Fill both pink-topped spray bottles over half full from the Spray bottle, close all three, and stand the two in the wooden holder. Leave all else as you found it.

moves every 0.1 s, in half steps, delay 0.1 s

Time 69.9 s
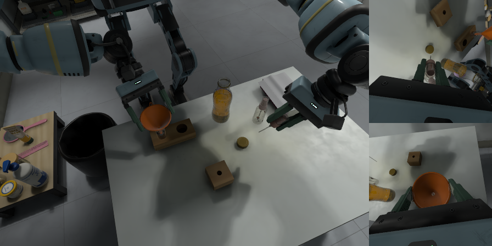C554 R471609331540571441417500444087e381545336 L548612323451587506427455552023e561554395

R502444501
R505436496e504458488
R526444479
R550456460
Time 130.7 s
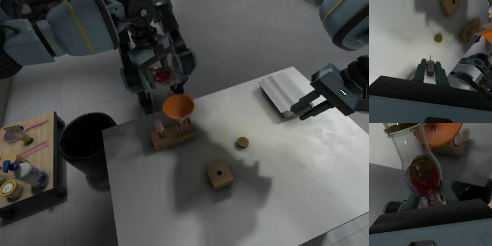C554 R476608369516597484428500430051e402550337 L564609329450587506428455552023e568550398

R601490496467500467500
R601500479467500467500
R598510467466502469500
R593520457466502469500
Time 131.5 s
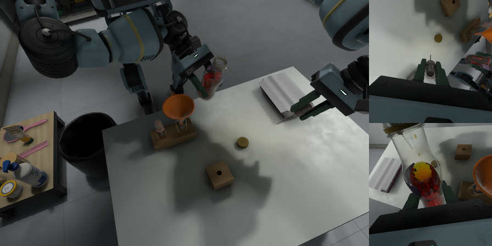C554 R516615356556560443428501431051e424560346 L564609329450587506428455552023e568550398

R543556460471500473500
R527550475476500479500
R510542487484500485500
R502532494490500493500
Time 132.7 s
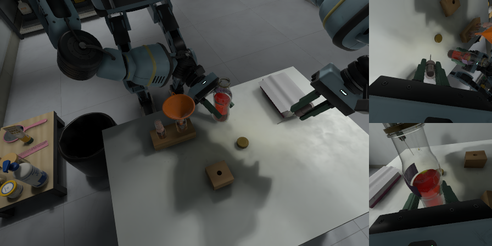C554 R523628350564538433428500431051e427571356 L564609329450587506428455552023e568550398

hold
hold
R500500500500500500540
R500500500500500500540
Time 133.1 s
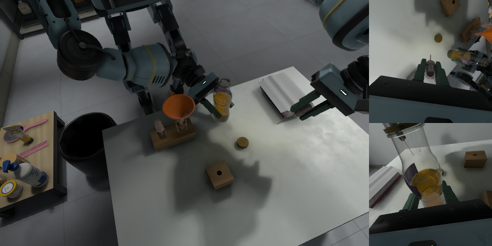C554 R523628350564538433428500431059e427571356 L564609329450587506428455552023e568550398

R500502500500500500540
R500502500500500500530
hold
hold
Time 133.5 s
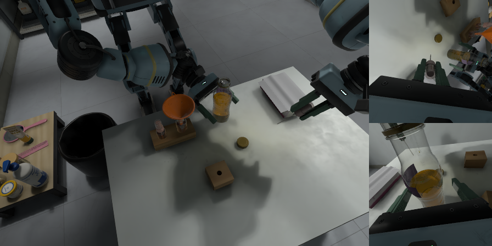C554 R523629350564538433428500431104e427571356 L564609329450587506428455552023e568550398

hold
R494496508
R483488519
R470482530
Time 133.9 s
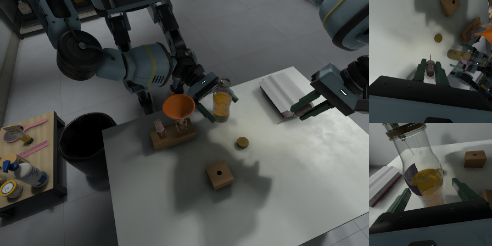C554 R522627352564538433428501431104e426571355 L564609329450587506428455552023e568550398

R462478537e481496488
R457470543505502504500
R451456545510506507500
R446440542513506510500
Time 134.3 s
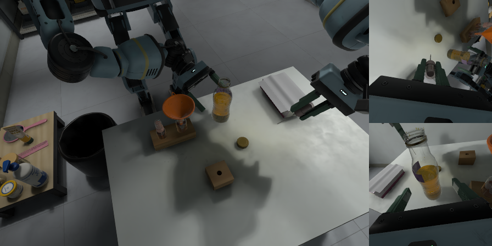C554 R512621361562542434427501432104e421570352 L564609329450587506428455552023e568550398

R443428532516508512500
R444422518515508514500e477470470
R443422502515508514500e474464468
R441434475516510512500e458462466
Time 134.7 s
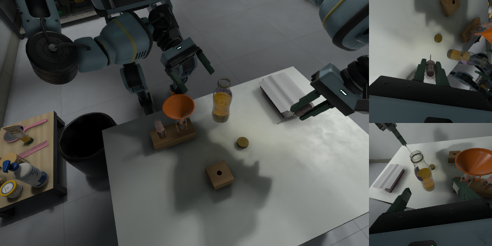C554 R499604365554555436423501436104e415564346 L564609329450587506428455552023e568550398

R440452447516510512500
R443474426515508514500
R449496418513508512500
R456504432513508510500
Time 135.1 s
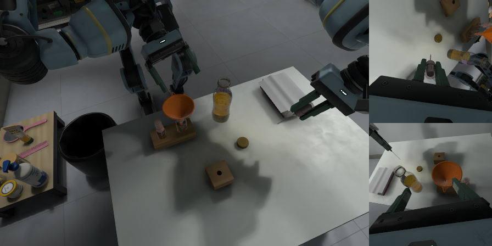C554 R487598351544566440419501441104e400556339 L564609329450587506428455552023e568550398

R464498455510506507500
R477494477505502504500
R490496493
hold
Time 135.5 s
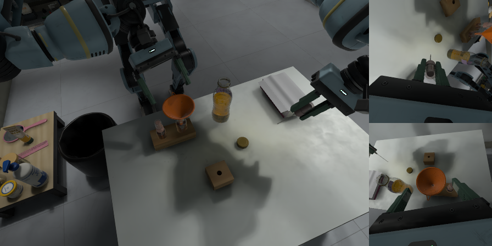C554 R482598345541571442418501443104e393552338 L564609329450587506428455552023e568550398

hold
R501502498
R507512490
R513522482
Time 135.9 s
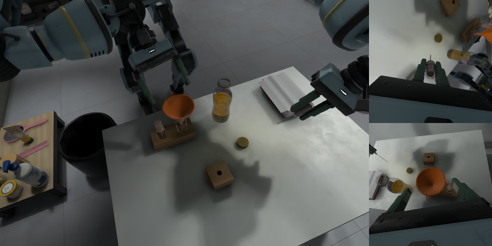C554 R483599344540571442418500443104e393552338 L564609329450587506428455552023e568550398

R518532476502502501500
R522538471
R518532473
R513524480
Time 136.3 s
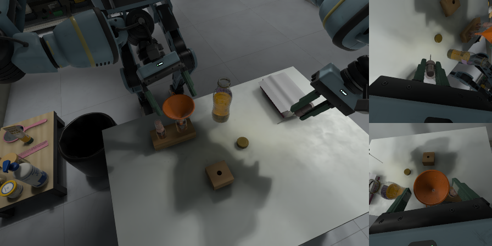C554 R487606338539571442417500444104e395555338 L564609329450587506428455552023e568550398

R507512490
hold
R500500500
hold
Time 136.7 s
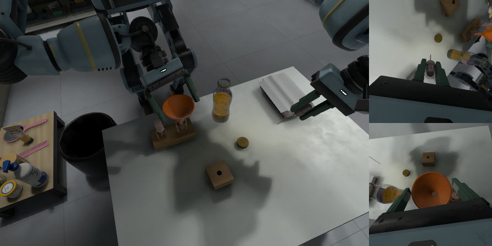C554 R488607337540571442417500444104e396555339 L564609329450587506428455552023e568550398

R500500500499500502482
hold
hold
hold
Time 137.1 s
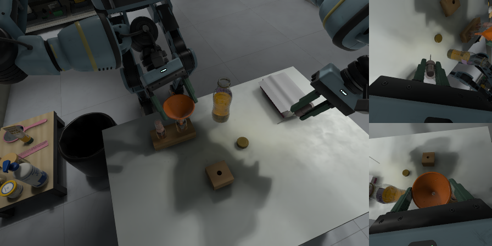C554 R488607337539571442417499444088e396555339 L564609329450587506428455552023e568550398

R500496500
R500482500
R500464500
R500448500e500470487
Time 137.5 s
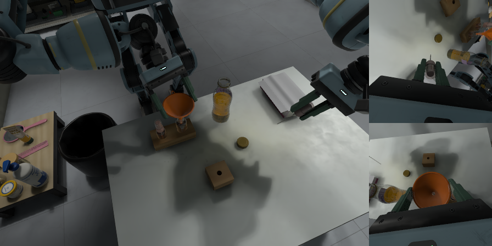C554 R488603337539571442417500444087e396553338 L564609329450587506428455552023e568550398

R502440497e504464485
R515444484e510466487
R529458469e517472491
R544486445e525484494
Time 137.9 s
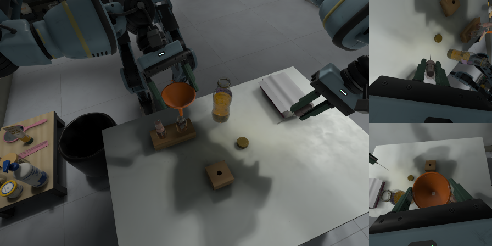C554 R491592334539571441417499444087e399546335 L564609329450587506428455552023e567550398

R553514427e528496499
R555530418e532502501
R553534417e535506504
R549540416e538508506
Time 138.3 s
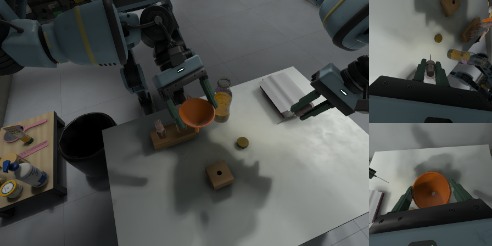C554 R501596319539571442417499444087e404546335 L564609329450587506428455552023e568550398

R545542418
R540546425
R534548435
R521544459
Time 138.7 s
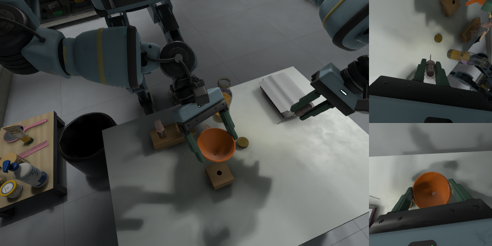C554 R511605302539571441417499444087e413548337 L564609329450587506428455552023e568550398

R509538482
R502524494
hold
hold
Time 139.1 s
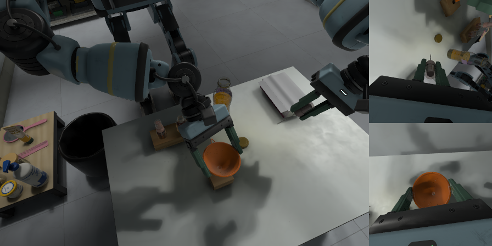C554 R513611298539571441417499444087e418551340 L564609329450587506428455552023e568550398

hold
R499502502
R499508502
R500512503
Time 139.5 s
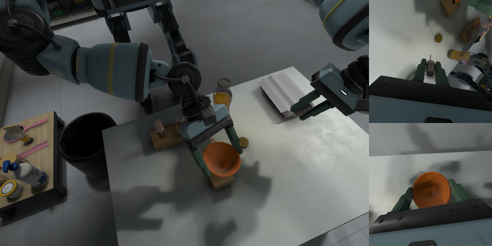C554 R513612298539571441417499444087e418552340 L564609329450587506428455552023e568550398

R502512501
R500510500
R500510500
R500512500
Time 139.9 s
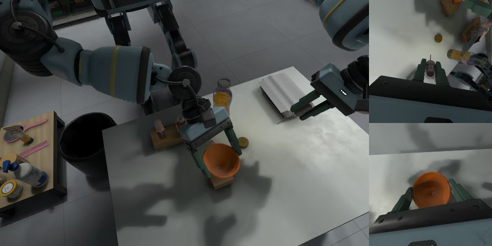C554 R513614298539571441417499444087e418553341 L564609329450587506428455552023e568550398

R500512500
R500512500
R500510500
R500510500
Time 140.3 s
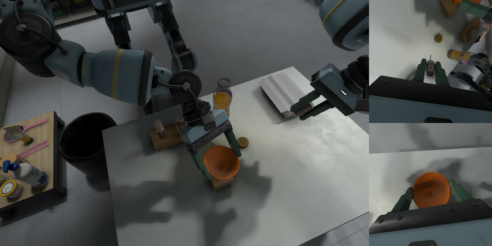C554 R513617298539571441417499444087e419554341 L564609329450587506428455552023e568550398

R500512500
R500512500
R500512500
R500508500
